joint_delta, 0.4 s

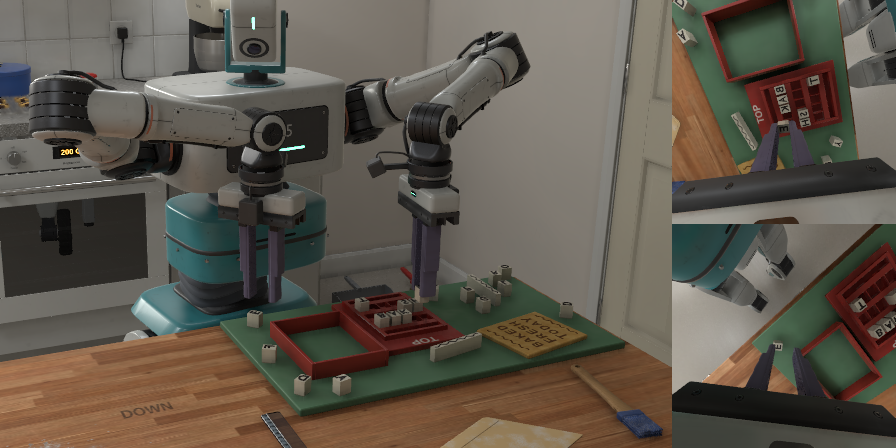R joints 120 40 -105 134 -71 77 -30, 296 -128 74, 1 1 -100, 87 50 1, 33. L joints 118 23 -112 98 -65 77 140, 444 77 89, 1 0 -100, -96 29 -1, 20. Torso joints 365. Base. Camera 1555 -922 677, -76 57 -31, 59 81 2

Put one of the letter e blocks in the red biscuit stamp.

R487523491527479497477500 L498497488520499482583499 B500500500
